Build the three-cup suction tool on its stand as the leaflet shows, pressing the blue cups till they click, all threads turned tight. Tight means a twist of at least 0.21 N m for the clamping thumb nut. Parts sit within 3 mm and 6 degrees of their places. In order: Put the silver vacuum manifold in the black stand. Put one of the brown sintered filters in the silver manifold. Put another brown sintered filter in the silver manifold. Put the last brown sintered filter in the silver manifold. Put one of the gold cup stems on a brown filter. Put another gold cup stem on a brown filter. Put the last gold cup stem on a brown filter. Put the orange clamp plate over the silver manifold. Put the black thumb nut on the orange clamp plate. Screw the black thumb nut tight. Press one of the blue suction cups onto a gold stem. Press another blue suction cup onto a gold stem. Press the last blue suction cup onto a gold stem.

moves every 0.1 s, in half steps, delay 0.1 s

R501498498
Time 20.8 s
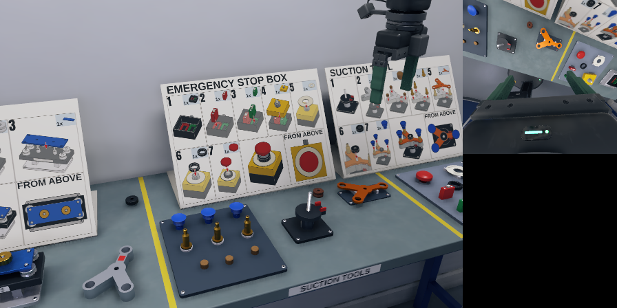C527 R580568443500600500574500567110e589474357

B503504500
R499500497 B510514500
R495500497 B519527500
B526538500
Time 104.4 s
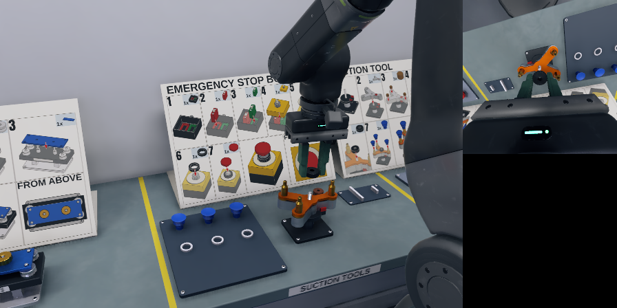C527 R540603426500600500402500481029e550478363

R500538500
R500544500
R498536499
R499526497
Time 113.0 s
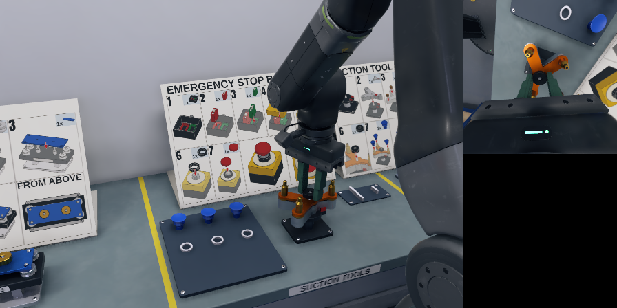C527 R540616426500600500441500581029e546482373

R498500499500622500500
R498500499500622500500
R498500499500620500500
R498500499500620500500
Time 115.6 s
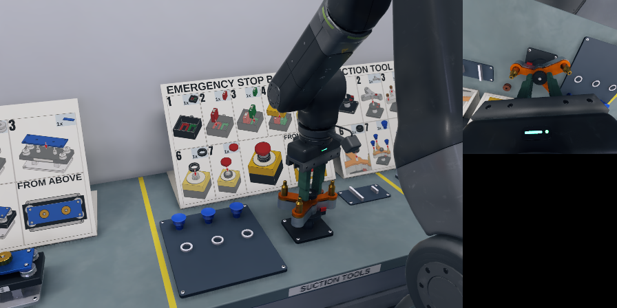C527 R540617426500600500422500438029e546482373

hold
hold
hold
R501498498500492500500
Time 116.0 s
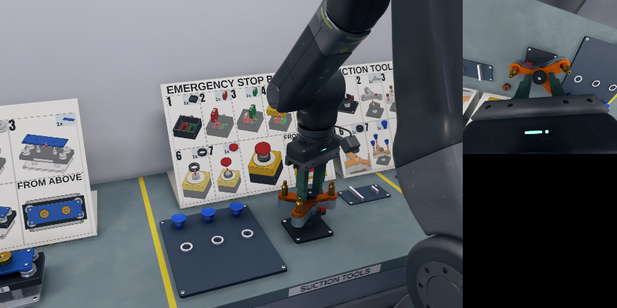C527 R539617426500600500422500438037e545482373

R501498498500452500500
R501500498500406500500
R499500497500386500500
R499500497500382500500
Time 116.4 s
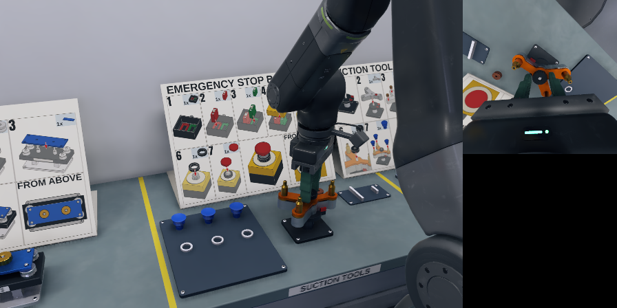C527 R539617426500600500449500414037e545482373

R501498498500380500500
R501498498500380500500
R501498498500382500500
R501500498500382500500
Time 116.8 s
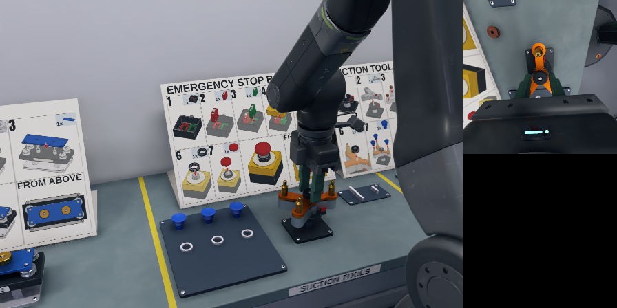C527 R539617426500600500545500410037e545482373

R501500498500380500500
R501498498500380500500
R501498498500382500500
R499498497500382500500
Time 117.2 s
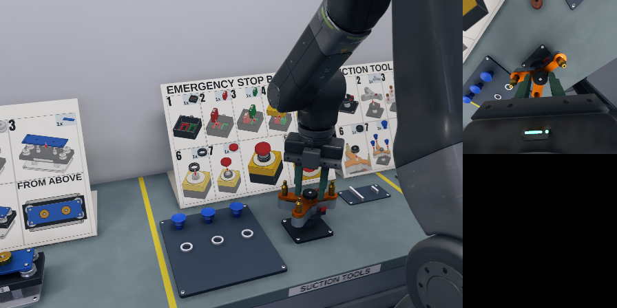C527 R540617426500600500598500479037e546482373

R499500497500380500500
R501500498500380500500
R501500498501382498500
R501498498501382498500
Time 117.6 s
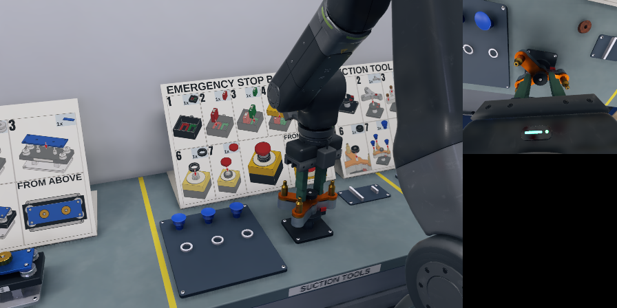C527 R540617426500600500578500563037e546482373

R499498497500380500500
R501498498500380500500
R501498498500382500500
R501498498500382500500
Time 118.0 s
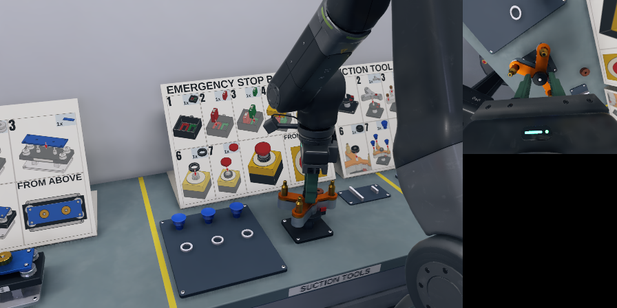C527 R540617426500600500500500600037e545482373

R500500500500382500500
R500500500500382500500
R501500498500380500500
R499498497500380500500
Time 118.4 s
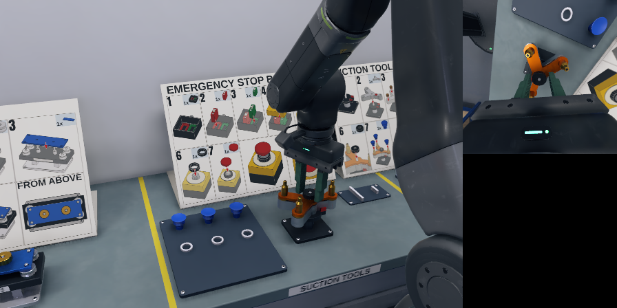C527 R539617426500600500423500563037e545483373

R499498497500382500500
R501498498502390501463
R501498498502430501500
R501498498500474500500
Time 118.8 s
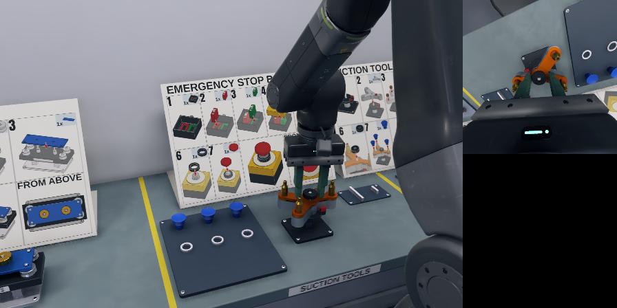C527 R539617426500600500400500493037e545482373

hold
R501500498
hold
R499500497500510500500
R499500497500550500500
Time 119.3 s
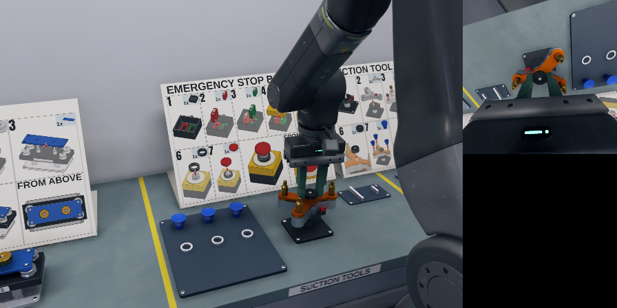C527 R540617426500600500402500481029e546482373

R499500497500594500500
R499500497500616500500
R498500499500620500500
R496500498500620500500
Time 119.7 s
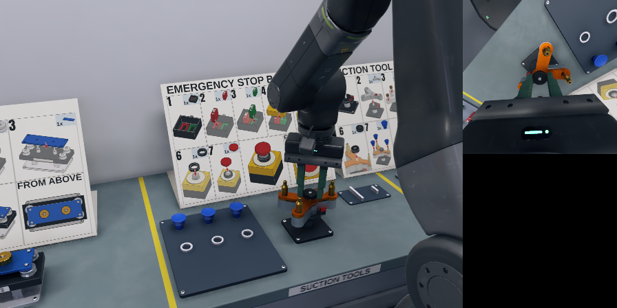C527 R540617426500600500407500538029e546482373

R496500498502622501500
R496500498502622501500
R496500498500620500500
R496500498502620501500
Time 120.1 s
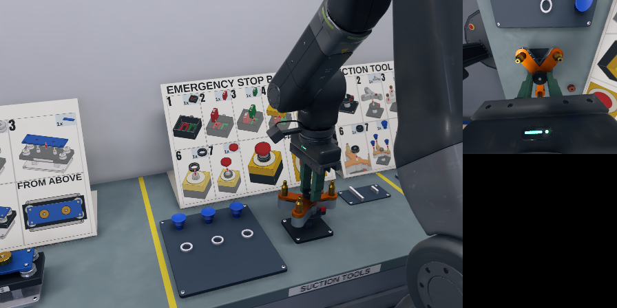C527 R540617426501600500471500596029e545482373

R496500498502622501500
R496500498502622501500
R498500499502620501500
R498500499502620501500
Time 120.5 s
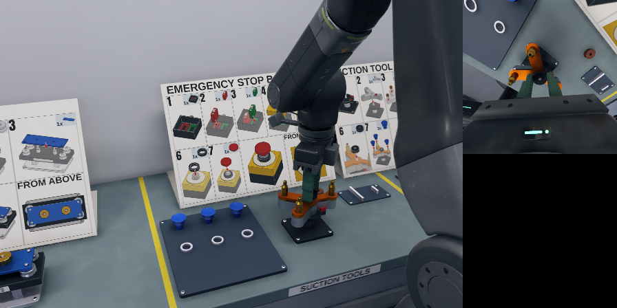C527 R540617426501600500557500582029e545482373

R498500499502622501500
R498500499502620501500
R498500499502620501500
R498500499500620500500
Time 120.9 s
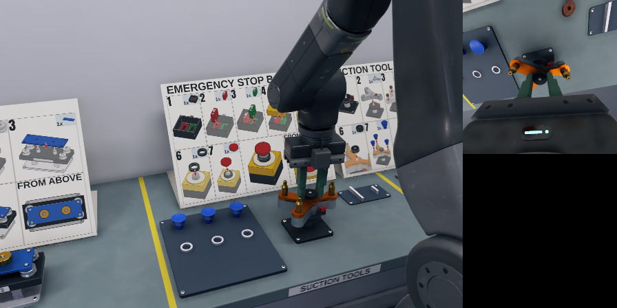C527 R540617426500600500600500508029e546482373

R498500499500620500500
R498500499500620500500
R498500499500620500500
R498500499500618500500
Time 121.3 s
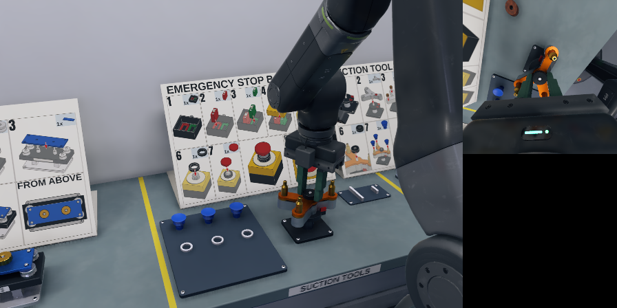C527 R540617426500600500568500427029e545482373

R498500499500618500500
R498500499500620500500
R498500499500620500500
R498500499500618500500
